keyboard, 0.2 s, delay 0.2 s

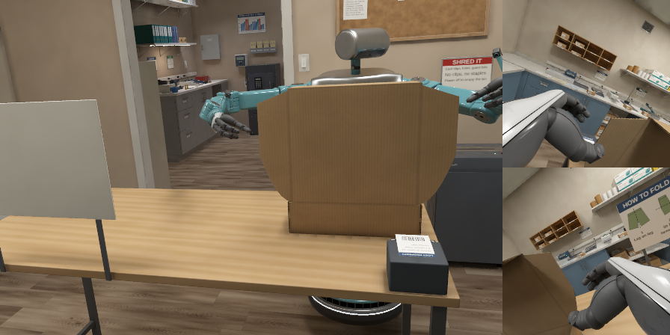R -48 245 1322, 81 32 -50, -51 -6 -86, 53, tips 15 13 124, 21 81 125, 4 81 125. L 579 160 1093, -93 37 -9, -7 7 100, 54, tips 15 -13 124, 21 -81 125, 4 -82 125. Base. Camera 536, -2 27 96, 100 7 0

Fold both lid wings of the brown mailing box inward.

R> d3 r6 s26 k2 e1 l4 L> a4 f13 s8 q1 j5 z2
